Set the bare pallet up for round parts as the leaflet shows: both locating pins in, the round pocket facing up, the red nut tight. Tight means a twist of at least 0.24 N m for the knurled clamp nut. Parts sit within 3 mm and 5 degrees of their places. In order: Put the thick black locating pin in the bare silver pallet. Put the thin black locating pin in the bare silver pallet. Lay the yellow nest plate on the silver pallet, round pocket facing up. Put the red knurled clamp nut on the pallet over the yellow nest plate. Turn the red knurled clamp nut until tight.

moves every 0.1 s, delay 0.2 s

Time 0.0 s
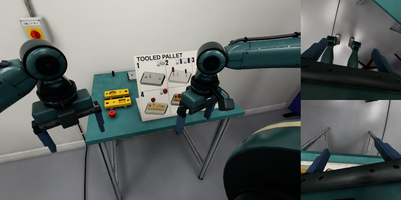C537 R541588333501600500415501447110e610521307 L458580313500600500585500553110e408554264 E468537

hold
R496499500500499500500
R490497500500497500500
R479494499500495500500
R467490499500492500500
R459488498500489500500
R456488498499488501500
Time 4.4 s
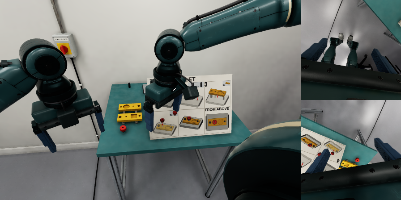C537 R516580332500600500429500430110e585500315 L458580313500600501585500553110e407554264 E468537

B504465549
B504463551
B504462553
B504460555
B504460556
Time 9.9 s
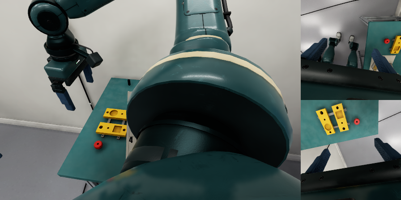C545 R453576336493600507484505401110e526498349 L417577270500600500538500593110e405551202 E432544

R512501553508497504500e526511502
R516503554508497503500e526514502
R520506554508496501500e525517502
R523510553508494500500
R526515551508493498500
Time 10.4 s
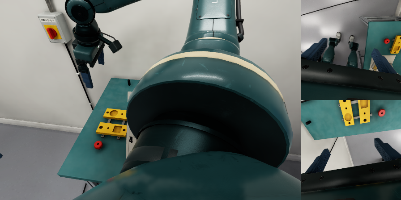C545 R459576362486597518488516402110e539504350 L417577270500600500538500593110e405551202 E432544

R527519548508492497500e519523503
R527524545508491495500e517527504
R526529540507489494500e513530505
R524533535507487493500e509530505
R521535530506486491500e506530505
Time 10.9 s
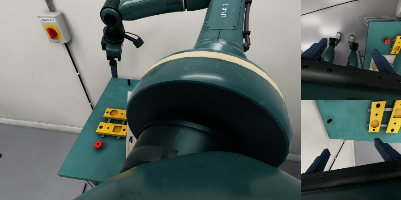C545 R472585387486595528502529404110e550516352 L417577270500600500538500593110e405551202 E432544

R517537526506484490500e500530506
R513538522506482489500e497529506
R508537518506480488500e495527506
R504535515506480487500e490525507
R499532513506479486500e487522506
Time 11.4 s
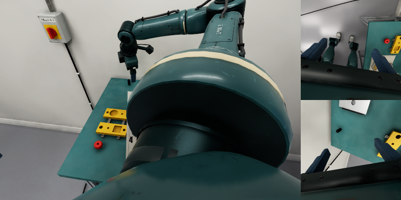C545 R482603402493594535533535413110e553531355 L417577270500600500538500593110e405551202 E432544

R496529512506478486500
R494525511506478486500
R492520510507479486500e485517505
R491516510507479486500e484512505
R489510511507480487500e483506505
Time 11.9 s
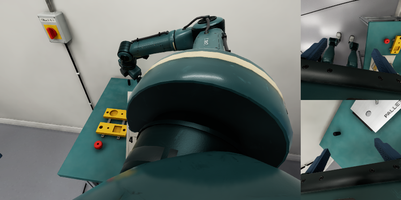C545 R481619409501591543572529437110e546543358 L417577270500600500538500593110e405551202 E432544

R488507511507481487500e482502505
R488504511507483488500e483501504
R490502511507485489500e485502503
R491500509506487490500e488501502
R492499508506489491500e488500502
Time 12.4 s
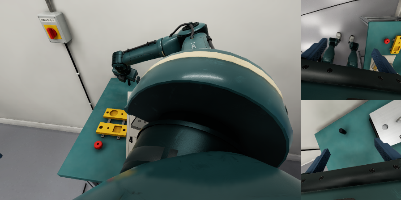C545 R475624415505584555594514470110e537547360 L417577270500600500538500593110e405551202 E432544

R493498507505491493500
R495498505504493495500
R497498504502495496500
R498499502501497498500
hold
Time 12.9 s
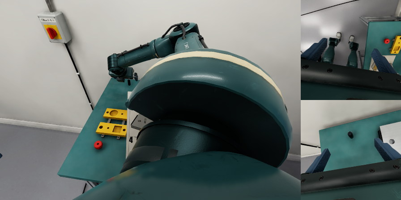C545 R471624419506577563599502489110e532547361 L417577270500600500538500593110e405551202 E432544

hold
R501501507500500500460
R502503515500500500460
R503505525500500500460
R504506531501501500460
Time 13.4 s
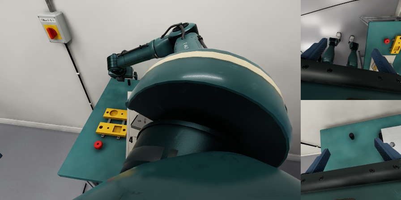C545 R471623420505577564600500492107e531547361 L417577270500600500538500593110e405551202 E432544

R504505528501501500460
R502504520500500500460
R501502510
R501500504
hold
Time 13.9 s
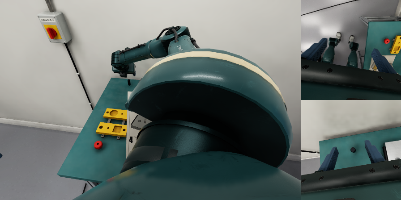C545 R472626433506577564600500491062e526550361 L417577270500600500538500593110e405551202 E432544

hold
R500506499501500501500
R500512497502500501500
R500520496e492504500
R500523497502500500500
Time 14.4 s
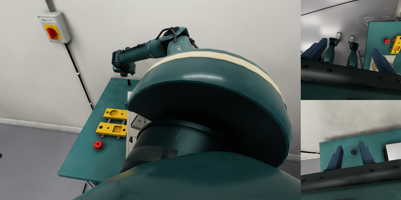C545 R473627434506576564600500491040e525550361 L417577270500600500538500593110e405551202 E432544

R500522498
R501520499
R500514500
R500509500
hold
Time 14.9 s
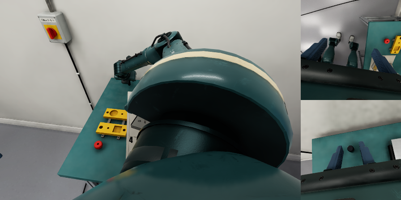C545 R473638433505575566600501491040e521554360 L417577270500600500538500593110e405551202 E432544

hold
hold
R500500500500500500460
hold
hold
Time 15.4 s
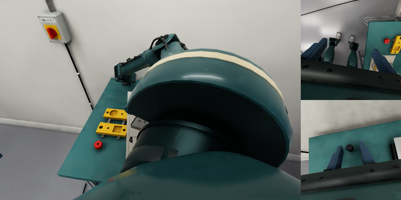C545 R473640433505575566600501491040e520555360 L417577270500600500538500593110e405551202 E432544

hold
hold
hold
R500494500
R500484500
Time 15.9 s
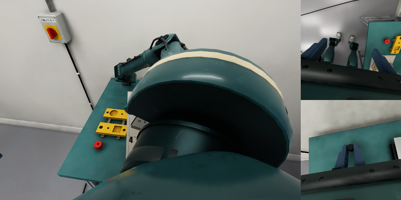C545 R473640433505575566600501491015e520555360 L417577270500600500538500593110e405551202 E432544

R500475500
R500473500
R500478500
R500489500
hold
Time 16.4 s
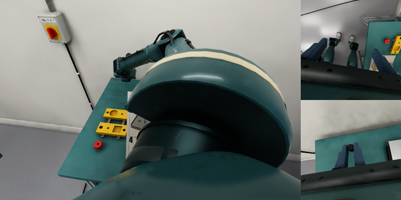C545 R473631433505575566600501491015e524551361 L417577270500600500538500593110e405551202 E432544

hold
R501497500500504500500
R504493499500510500500
R511490495500518500500
R520490490499525500500
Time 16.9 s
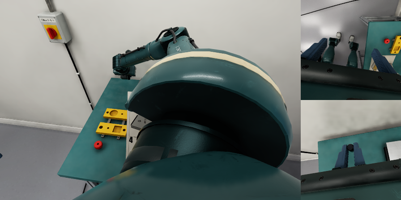C545 R473628433507575566599501489015e525550361 L417577270500600500538500593110e405551202 E432544

R530493484499531501500
R537497480499534501500
R541500477499535500500
R541501476499535500500
R538503477499532500500
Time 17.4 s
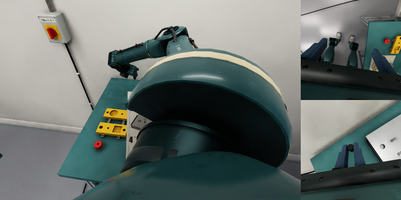C545 R485624426534575556584502446015e525550361 L417577270500600500538500593110e405551202 E432544

R533506480499528500500
R523512486500520501500
R513516492500512501500e496501500
R506515496500506500500e493503500
R501510499
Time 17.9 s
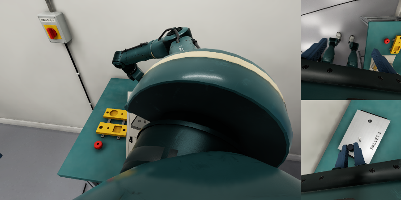C545 R502627416556576532547503412015e527550361 L417577270500600500538500593110e405551202 E432544

R501506500
R500502500
hold
hold
R499501501499500500500
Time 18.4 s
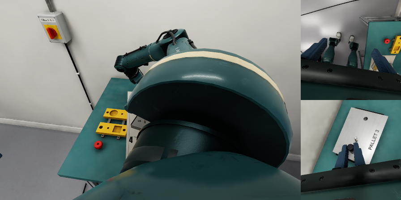C545 R504632415558576529542503409015e525552361 L417577270500600500538500593110e405551202 E432544

R499503501499500499500
R498505501499500498500
R498505501499500498500
R498506501
R499506500
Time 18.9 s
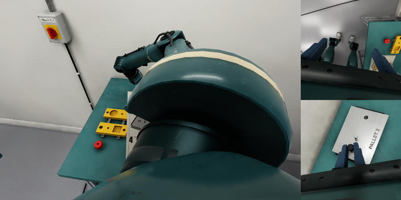C545 R503633415559576528542501409015e523553360 L417577270500600500538500593110e405551202 E432544

R500506500
R500506500
R499507500
R499507500
R500506500
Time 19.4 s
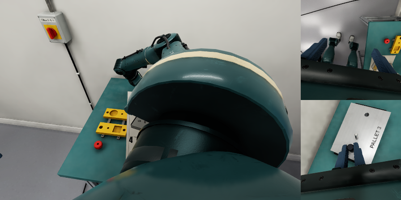C545 R503636415559576528542500409015e521555360 L417577270500600500538500593110e405551202 E432544

R500504500
R500502500
hold
hold
R499500500500500500514
hold
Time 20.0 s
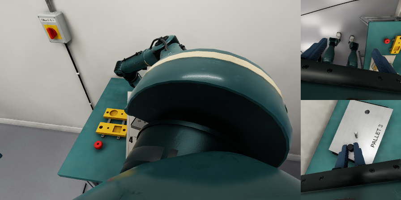C545 R503639415559576528542500409015e520556360 L417577270500600500538500593110e405551202 E432544

R500500500
hold
R500497500
R500490500
R501481498500501500500
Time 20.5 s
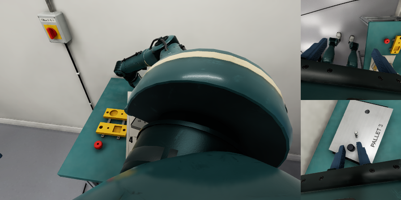C545 R503639415559576528542500409029e519556360 L417577270500600500538500593110e405551202 E432544

R503473496500505500500
R505473490500512502507
R509480483501522503500
R512487477502530504500
R513492473503534504500
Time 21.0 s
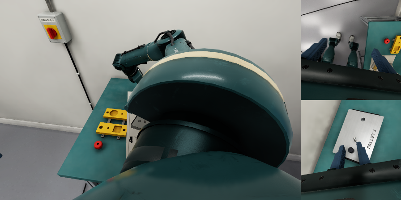C545 R504629413560576523535501406030e524552361 L417577270500600500538500593110e405551202 E432544

R514494471504536503500
R513495471505537503500
R512494472505537502500
R512494472505537501500
R511494472505538501500
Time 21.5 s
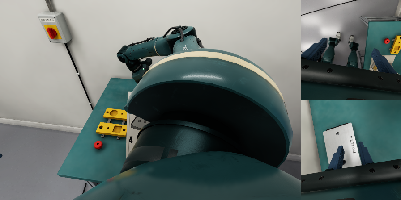C545 R510624400559580492476509403036e531549360 L417577270500600500538500593110e405551202 E432544

R511494472506538500500
R511494473506537499500
R510494475505535498500
R508495479503530498500
R506497485502522498500
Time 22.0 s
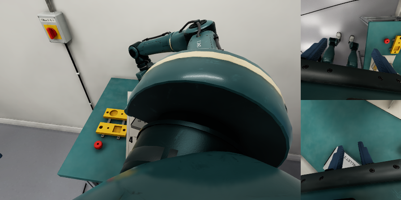C545 R516621385544583467422518441036e544544358 L417577270500600500538500593110e405551202 E432544

R504498491501513498500
hold
hold
hold
R507501498500498501500
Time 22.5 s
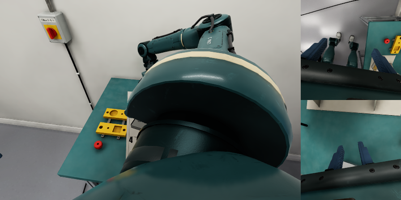C545 R519619378534584457407523471036e551540356 L417577270500600500538500593110e405551202 E432544

R517502495499495502500
R532504490497492502500e521492491
R543505487496489502500e526489487
R551505484496488503500e529487484
R554505483495487503500e528484482
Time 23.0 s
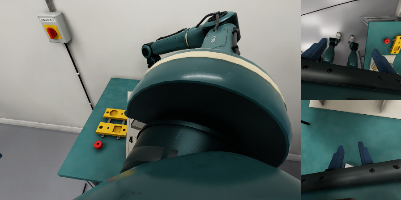C545 R526620376535583457409520464036e555538354 L417577270500600500538500593110e405551202 E432544

R556506483495486502500e525485482
R555506484495486502500e521485483
R555505484495487502500e519485483
R555505483495487501500e518488483
R555505483495487500500
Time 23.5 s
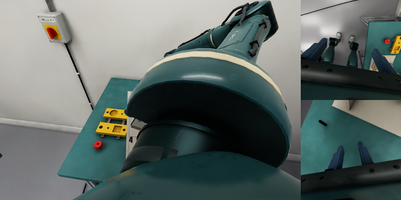C545 R554623368541581459419512442036e569531345 L417577270500600500538500593110e405551202 E432544

R554506484495487500500
R553505485495487500500
R549505486495488500500
R537504489496491500500
R525502493498494499500
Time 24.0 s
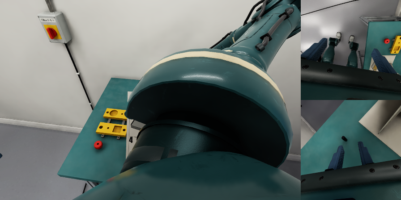C545 R582626360550578462435505424036e576524337 L417577270500600500538500593110e405551202 E432544

R512501497
R504500499500499500500
hold
R499500500
hold
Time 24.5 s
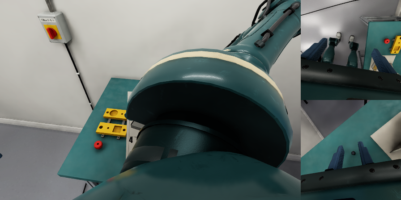C545 R594627356554576464443502418036e577523335 L417577270500600500538500593110e405551202 E432544

hold
R498505501
R497511502
R496518502e495513509
R497521502e493515511
R498521501e491514512
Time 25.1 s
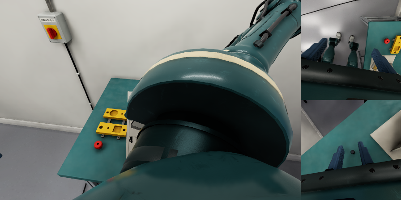C545 R593629357554576464443502418036e577524337 L417577270500600500538500593110e405551202 E432544

R499518500e492512510
R499513500
R500508500
hold
hold
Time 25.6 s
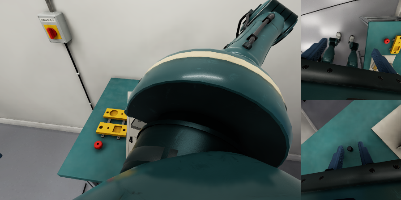C545 R592639357554576464443502418036e573531342 L417577270500600500538500593110e405551202 E432544

hold
R500500500499500500464
hold
hold
hold
hold
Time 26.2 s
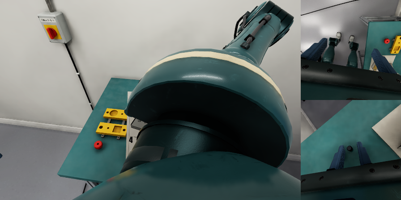C545 R592640357554576463443501418026e572531342 L417577270500600500538500593110e405551202 E432544

hold
hold
hold
R500494500
R500484500
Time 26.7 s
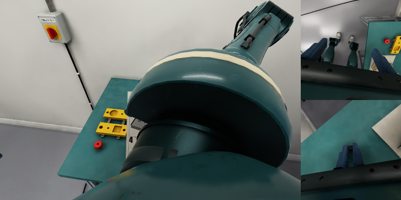C545 R592640357554576463443501418011e572531342 L417577270500600500538500593110e405551202 E432544

R500475500
R501472500
R500479500
R500490500
hold
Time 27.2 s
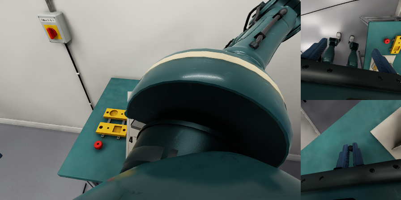C545 R592631357554576464443501418010e576526338 L417577270500600500538500593110e405551202 E432544

hold
hold
hold
R497496503501497500500
R492492508500494500500
R482490516500489500500
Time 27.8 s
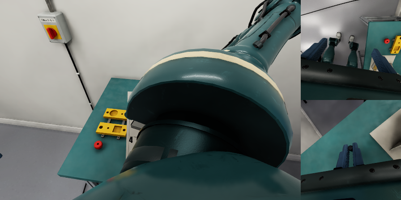C545 R592628357554576464443501418010e577524337 L417577270500600500538500593110e405551202 E432544

R473491524500485500500e495503506
R466494531500482500500
R462497535500481500500
R459500536500480499500
R458500536500480499500
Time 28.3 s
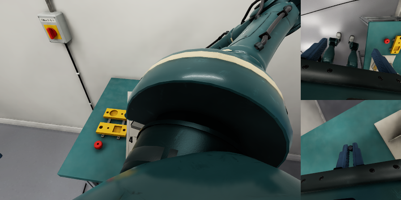C545 R580624369561576478464501407010e574524339 L417577270500600500538500593110e405551202 E432544

R459500536500480500500
R459500537500480500500
R458500537500480500500
R458500537500480500500
R458500537500480500500
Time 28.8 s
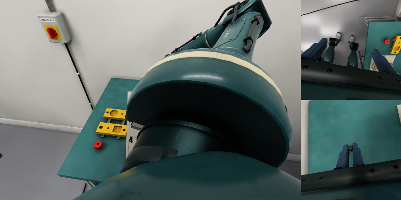C545 R558624388565576500499500400010e564531348 L417577270500600500538500593110e405551202 E432544

R458500536501481500500
R459502535501481500500
R463504532501483500500
R472511523500487500500
R482517514500492500500
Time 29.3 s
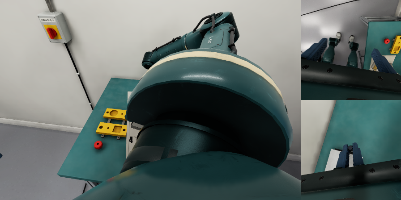C545 R536625406562576521533500406010e553539355 L417577270500600500538500593110e405551202 E432544

R492518507501496500500
R498514503
R501508500
hold
hold
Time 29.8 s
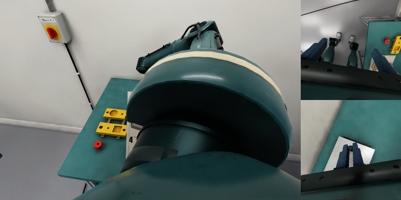C545 R530632412559575528542500409010e545545358 L417577270500600500538500593110e405551202 E432544

R500499500
hold
hold
hold
R500499500
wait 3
R500502500
R500503501
R501505501499500500500
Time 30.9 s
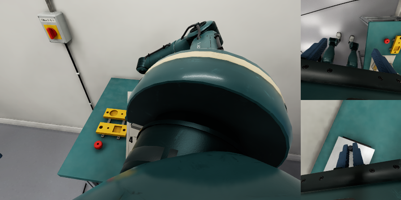C545 R530632411559576528542500409010e545545358 L417577270500600500538500593110e405551202 E432544

R501506501
R501507501
R500507501
R500506500
R500506500
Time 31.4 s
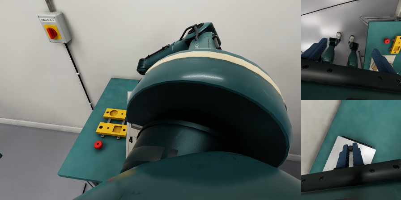C545 R530635412559576527542499409010e544547358 L417577270500600500538500593110e405551202 E432544

R500506500
R500507500
R500506500
R500504500
R500502500
